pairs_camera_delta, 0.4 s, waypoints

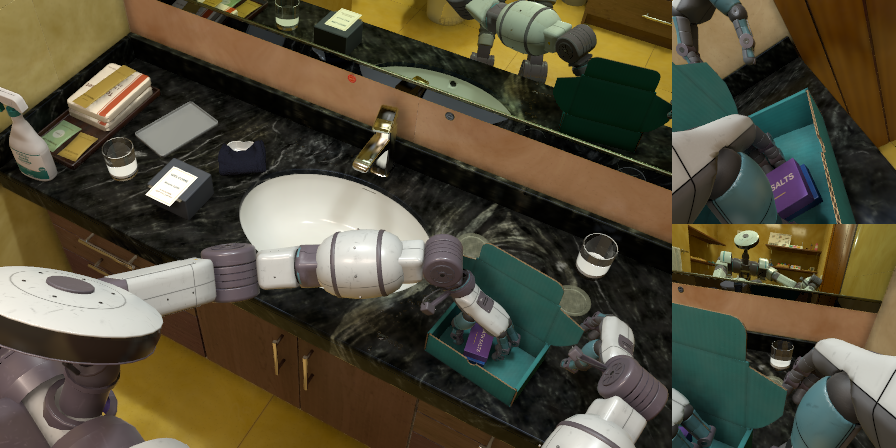R 482 243 1467, -27 29 92, 60 -70 39, 67, tips 21 14 153, 30 101 155, 6 102 154. L 313 265 1621, -1 65 76, -93 -29 23, 67, tips 21 -15 153, 30 -101 155, 6 -102 154. Base. Camera 2242, 2 -65 -76

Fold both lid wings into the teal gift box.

R: position x=-24 y=+12 z=-7 rotation rx=+0.0 ry=-0.1 rz=+0.1 grip=-1 thumb thumb_x=+0 thumb_y=+0 thumb_z=+0 index index_x=+0 index_y=+0 index_z=+0 | L: position x=-1 y=+7 z=+9 rotation rx=+0.1 ry=-0.4 rz=+0.3 grip=+1 thumb thumb_x=+0 thumb_y=+1 thumb_z=+0 index index_x=+0 index_y=-2 index_z=+0 middle middle_x=+0 middle_y=+0 middle_z=+0 | base forward=+0 left=+0 turn_left=+0.0
